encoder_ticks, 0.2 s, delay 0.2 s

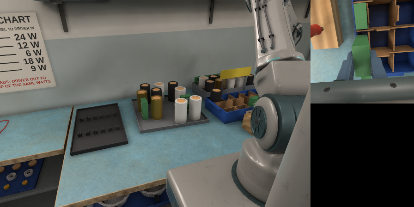R joints 22 47 -40 81 34 69 20, 471 -407 166, -1 11 -99, 100 3 0, 25. Torso joints 510. Base. Camera -161 333 486, 86 -24 -45, -28 -96 -3
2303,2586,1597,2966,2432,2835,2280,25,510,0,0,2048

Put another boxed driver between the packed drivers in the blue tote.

2306,2595,1602,2967,2436,2825,2277,0,509,0,0,2048
